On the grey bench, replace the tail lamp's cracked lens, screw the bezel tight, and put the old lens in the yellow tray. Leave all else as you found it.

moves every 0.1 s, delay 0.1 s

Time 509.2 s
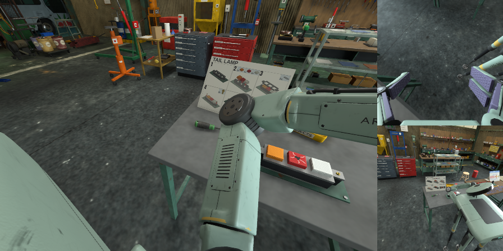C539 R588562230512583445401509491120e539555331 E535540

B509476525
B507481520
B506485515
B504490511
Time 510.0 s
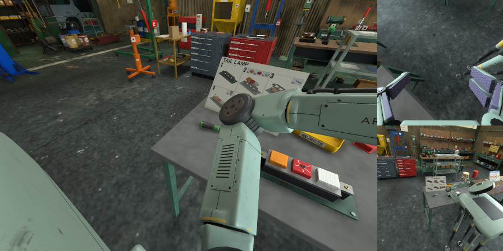C539 R588561230512583445401509491120e539555331 E535540

hold
E497500
E479500
E448500
E414500
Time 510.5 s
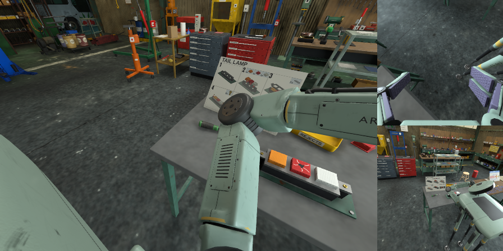C539 R588561231513583445401509489120e537555331 E534540

E387500
E376500
E385500
E413500
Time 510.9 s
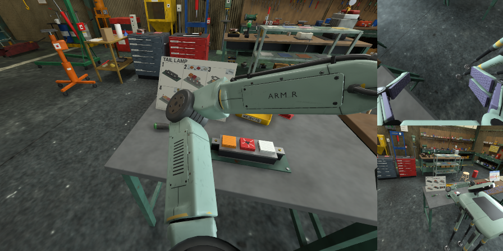C539 R582561264533583455413509451120e496555337 E511540

E449500
hold
hold
hold
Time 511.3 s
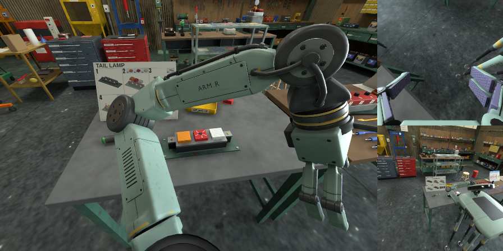C539 R569561286545583467431509428120e466555330 E494540

hold
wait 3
R502500501500500499500
R505500502500499498500
R509500503501498496500
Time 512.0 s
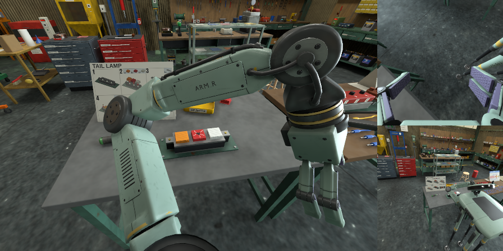C539 R569561286546583467432509427120e465555330 E493540

R514499505502498494500e500498499
R518498507502498492500e500498499
R522497509502497491500e500499500
R525496510503496489500
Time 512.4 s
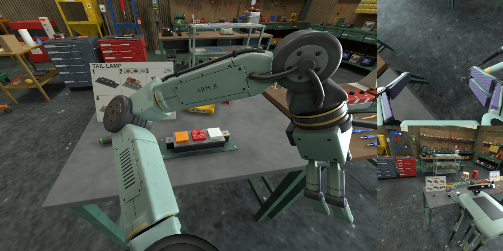C539 R575561289554579470435517426120e465555330 E493540

R529494512505496486500e499499499
R530492514505496485500e498499499
R531490515506497483500e498500499
R533488515507498481500e498500499
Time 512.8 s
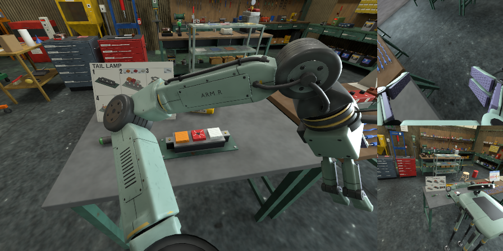C539 R586559293567570477443530424120e466554330 E493540

R532485514509498480500e498500499
R531481513510499478500e498500499
R529479511510501477500e498502500
R527476508512502476500e498501500
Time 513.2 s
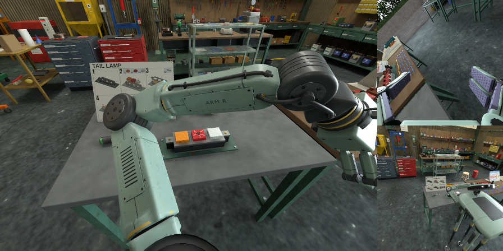C539 R601552300587548487458557429120e466554330 E493540

R523474503513504475500e498500499
R519473497515506474500e498500499
R513473491516508474500e498500499
R507475483516511474500e498500499
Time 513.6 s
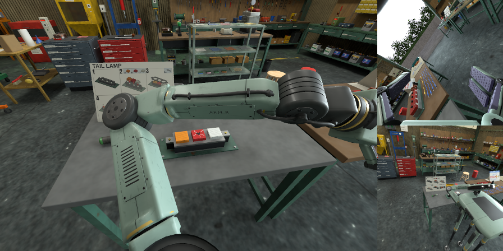C539 R610542301597521487475578442120e466553330 E493540

R501476477518513474500e498500499
R495476480521513474500e497500498
R489474490527511472500e495500498
R484477501533509471500e492500497
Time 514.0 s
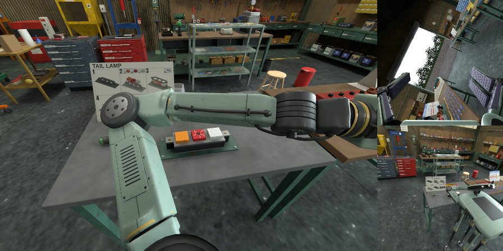C539 R611532293596490473500595468120e465553329 E493540

R479484506537507472500e491496494
R474498503540508474500e490495493
R470512501542510477500e491497494
R467526505543510481500
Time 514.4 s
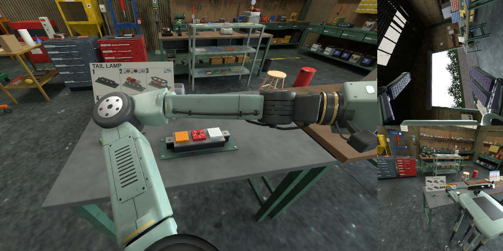C539 R602526294584474452538591516120e461552327 E493540

R464534520545506486500
R462538540545499492500e475490480
R458539555544495497500e471489475
R452543565544493502500e470489472
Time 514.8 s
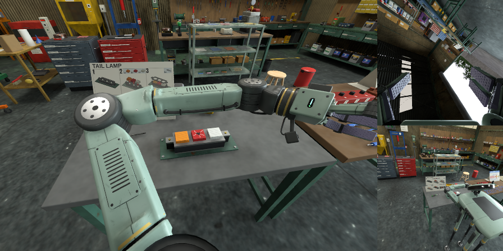C539 R585541305577499436556551566120e450549319 E493540

R446544567541493507500e472488471
R438544567538494512500e475488471
R429542567535494516500e478488471
R421539565532494520500e480489470
